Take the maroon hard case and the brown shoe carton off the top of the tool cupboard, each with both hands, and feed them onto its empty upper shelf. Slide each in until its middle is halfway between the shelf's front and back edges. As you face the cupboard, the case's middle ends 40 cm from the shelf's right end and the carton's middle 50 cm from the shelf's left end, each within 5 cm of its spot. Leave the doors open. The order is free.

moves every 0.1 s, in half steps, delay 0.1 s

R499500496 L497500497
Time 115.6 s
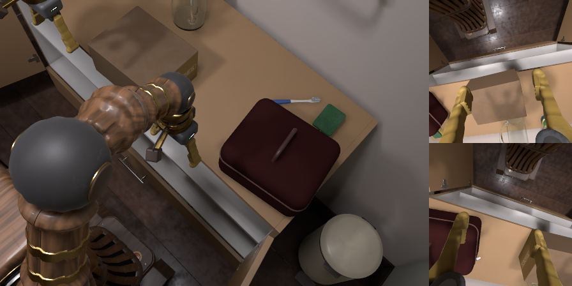C565 R491694338500600500424500565100e463589282 L421680401500600500424500565100e348601378

R501500496502498499500 L501498496499504498500
R504500493501496498500 L507500494498512494500
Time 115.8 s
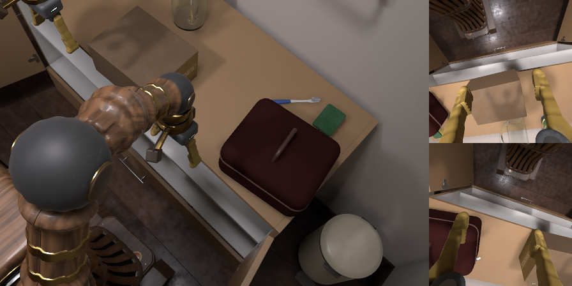C565 R492694338500600500423500564100e464589282 L421680401500600500424500565100e348601378

R515504487502492493500 L520502490494528487500
R526508482504488491500 L535504484492544477500
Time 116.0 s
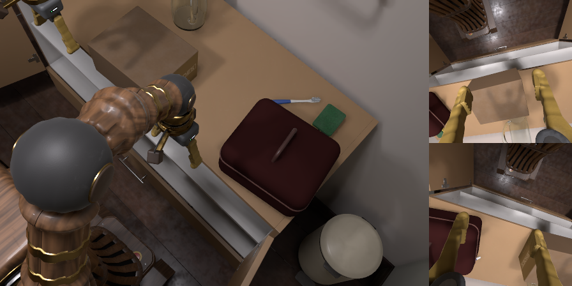C565 R492694338501600500423500563100e464589282 L422680400502600499427502568100e348601379

R535512478506482486500 L550506480489558470500
R542516474508480483500 L560508477490564463500
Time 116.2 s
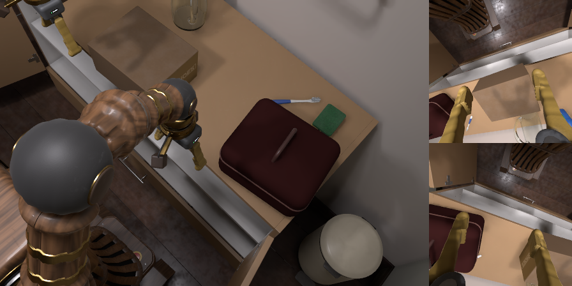C565 R495695337504600501420502560100e464589281 L425681399509600496438509578100e347603381

R548516470509476481500 L568510477491566461500
R554518469509476479500 L572512476492566457500
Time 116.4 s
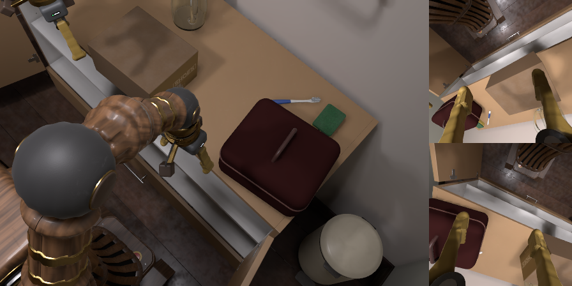C565 R499697334509600504417505555100e465589280 L431682397518598490456517588100e346607384

R557518467510472476500 L580514474495564454500e538580562
R563520464510470475494 L586516474496562449494e544584560
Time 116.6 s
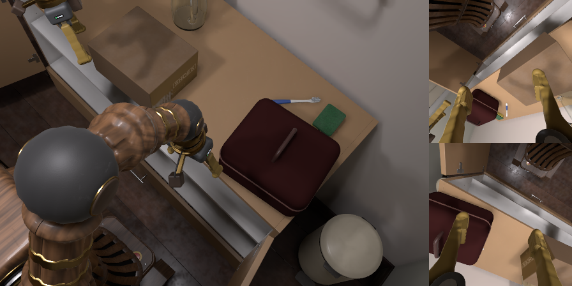C565 R504699332515599508413509549100e466588279 L438683395527595483477524594100e346612389

R568522460511468472500 L594518472499558444500e553586556
R573524457514466469490 L604520471502554441491e561586549
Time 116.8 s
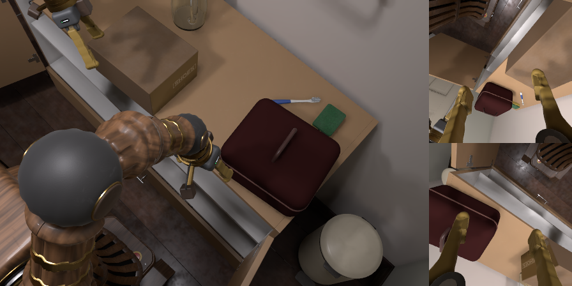C565 R510701329521597513410514541096e467588278 L445685393537590476499527596095e348618393

R578526453515464465500 L614522468508550438500e569592545
R584526450516460462495 L621522464513544434495e576598541
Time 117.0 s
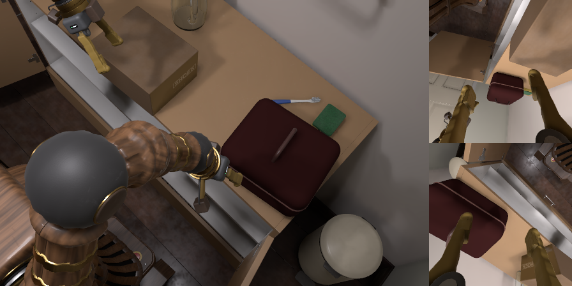C565 R518704324530593522407523530090e469589278 L458687390551580468524522594090e353628399

R589528446517456458500 L624524461518538431500
R593530445519454457495 L628522460521530428496
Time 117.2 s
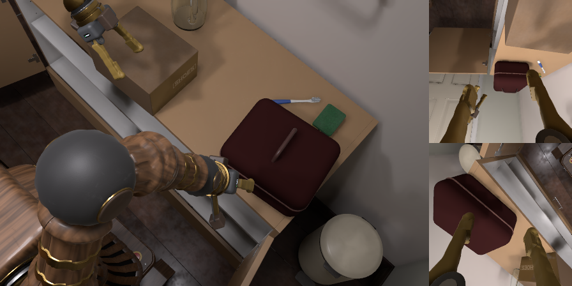C565 R524705321535589528407530522085e470590279 L466689388559573465536515592085e355631400

R594532443518452453500 L631522455525524427500
R595532440520452451495 L630520453532518427494
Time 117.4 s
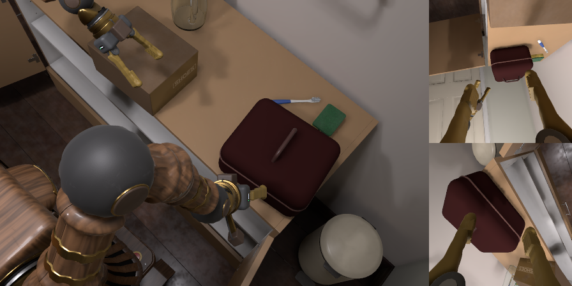C565 R532708317541582539409541510080e474592282 L477691385570562463547500589081e360639403

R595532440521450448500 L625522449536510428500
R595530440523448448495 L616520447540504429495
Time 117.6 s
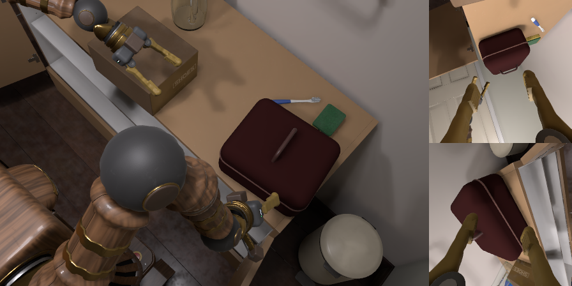C565 R540711312546573550415553500075e482598285 L489693382580549464550482585075e367646404

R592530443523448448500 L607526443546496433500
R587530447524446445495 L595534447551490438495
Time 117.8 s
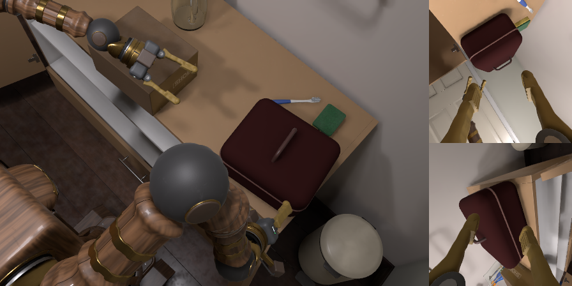C565 R549714307547562562425566491070e495606284 L499695378588535468545462581070e374654404

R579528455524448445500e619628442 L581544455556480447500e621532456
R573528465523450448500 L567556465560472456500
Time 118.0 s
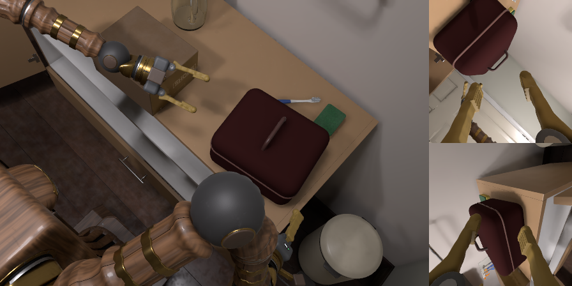C565 R557717303545550574439578485064e507615279 L507699375594523476533442575065e382657402

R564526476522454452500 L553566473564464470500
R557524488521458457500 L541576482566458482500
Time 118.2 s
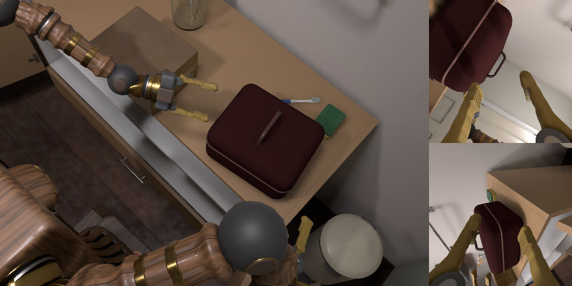C565 R564720300540538584454587482064e517626272 L513704372598514488519427565065e392657398

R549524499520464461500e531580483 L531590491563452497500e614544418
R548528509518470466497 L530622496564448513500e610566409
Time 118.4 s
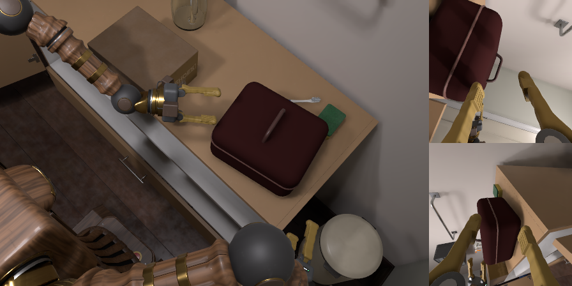C565 R567721299533527590469593483064e522636268 L516704371600506503503415552059e402656392

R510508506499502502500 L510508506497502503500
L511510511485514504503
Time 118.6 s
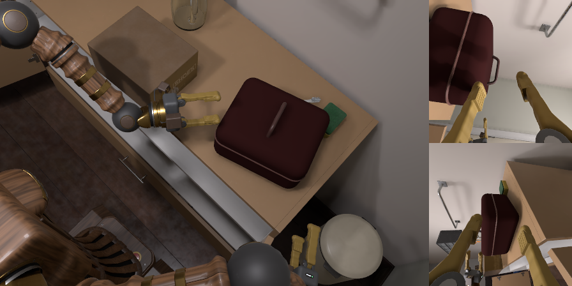C565 R568722296528519594479597486061e526646265 L516704369598501519494408539056e410659386

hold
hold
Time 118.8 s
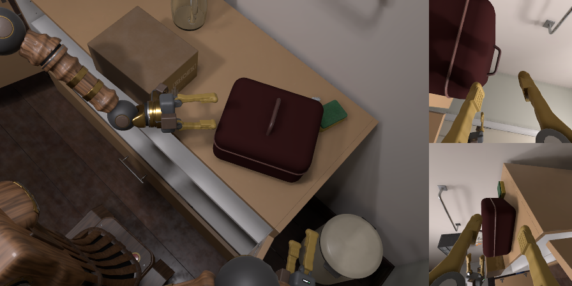C565 R567721297532525592472595484061e524642268 L515704370599504511498412548057e408660388

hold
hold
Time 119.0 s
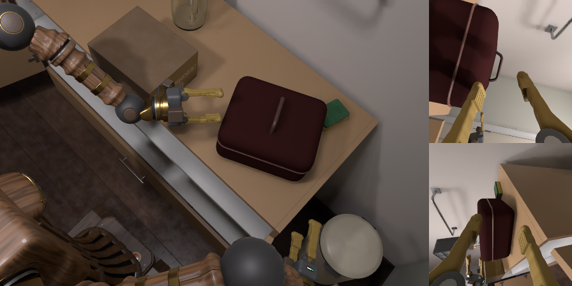C565 R571724301532527591470594483061e524642268 L519707374599505511499413548057e408659388

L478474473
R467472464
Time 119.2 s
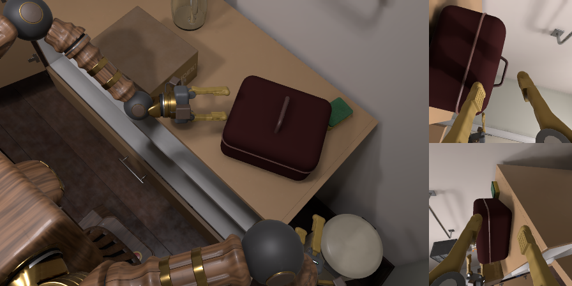C565 R572725303531528591470594482061e524641267 L521709376599506510500413548057e407657388

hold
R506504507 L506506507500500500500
